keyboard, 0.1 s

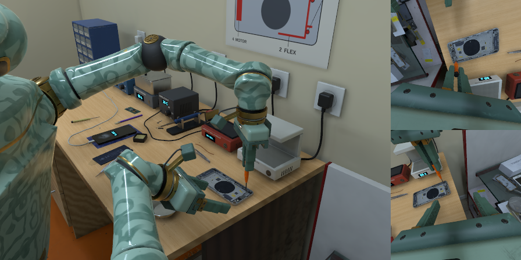R 28 447 549, 73 56 39, 48 -1 -88, 80. L 120 434 653, 0 100 0, -18 0 98, 10. Base. Camera 529, -1 46 89, 100 2 0

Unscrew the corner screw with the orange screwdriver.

L> a1 f1 x10
